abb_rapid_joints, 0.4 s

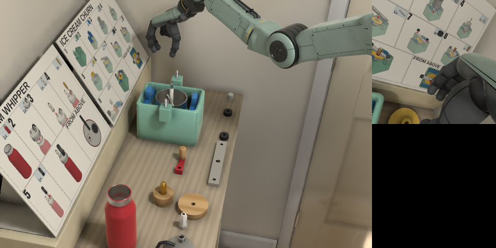R joints 26 51 51 11 -67 -17, 818 -298 223, 0 1 -100, 99 -17 0, 45, tips 19 24 149, 31 88 150, 8 89 150, -13 48 80. Torso joints 787. Camera 185 1074 1068, 29 -74 -60, -92 -40 4
MoveAbsJ [26.0,51.3,51.0,11.1,-67.0,-16.9], vmax, fine, tool0;
g_MoveTo 45.4;
Set_thumb [18.9,24.1,148.8];
Set_index [30.7,88.4,149.6];
Set_middle [7.8,88.8,149.6];
Set_ring [-13.5,48.4,79.7];
Set_torso [786.5];

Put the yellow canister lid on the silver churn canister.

MoveAbsJ [24.6,53.8,44.6,1.7,-61.0,-3.0], vmax, fine, tool0;
g_MoveTo 45.6;
Set_thumb [19.0,23.9,148.8];
Set_index [30.6,88.4,149.6];
Set_middle [7.8,89.2,149.6];
Set_ring [-13.5,48.1,79.7];
